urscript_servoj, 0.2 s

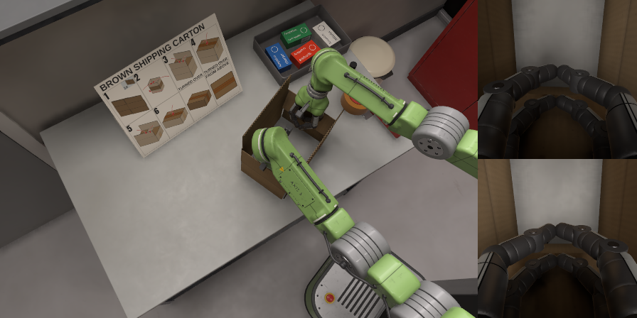R joints -2 34 38 21 49 -115 36, 652 -129 985, -2 20 -98, 100 8 0, 0, tips 18 -8 146, 18 5 146, -18 5 146, -18 -8 145. L joints -12 32 31 36 50 -117 56, 639 34 983, 2 -20 -98, -100 -7 0, 0, tips 18 6 145, 18 -7 146, -18 -8 145, -18 6 145. Torso joints 821. Base. Camera 489 394 2076, 20 -26 -94, -76 -65 2
servoj([-0.0335, 0.6020, 0.6626, 0.3610, 0.8589, -1.9985, 0.6270]) # right
rq_move(255) # right
set_thumb([0.018, -0.008, 0.146]) # right
set_index([0.018, 0.005, 0.146]) # right
set_middle([-0.018, 0.005, 0.146]) # right
set_ring([-0.018, -0.008, 0.145]) # right
servoj([-0.2040, 0.5650, 0.5330, 0.6238, 0.8772, -2.0403, 0.9806]) # left
rq_move(255) # left
set_thumb([0.018, 0.006, 0.145]) # left
set_index([0.018, -0.007, 0.146]) # left
set_middle([-0.018, -0.008, 0.145]) # left
set_ring([-0.018, 0.006, 0.145]) # left
set_torso([0.821])
set_base([0.000, 0.000, 0.0000])

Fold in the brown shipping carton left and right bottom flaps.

servoj([-0.0111, 0.5929, 0.7117, 0.3427, 0.9358, -2.0368, 0.6342]) # right
set_thumb([0.018, -0.005, 0.145]) # right
set_index([0.018, 0.001, 0.144]) # right
set_middle([-0.018, 0.003, 0.145]) # right
set_ring([-0.018, -0.005, 0.144]) # right
servoj([-0.1945, 0.5383, 0.5892, 0.6317, 0.9300, -2.0799, 1.0125]) # left
set_thumb([0.018, 0.004, 0.144]) # left
set_index([0.018, -0.005, 0.145]) # left
set_middle([-0.018, -0.005, 0.144]) # left
set_ring([-0.018, 0.003, 0.144]) # left
set_base([0.000, 0.000, -0.0003])
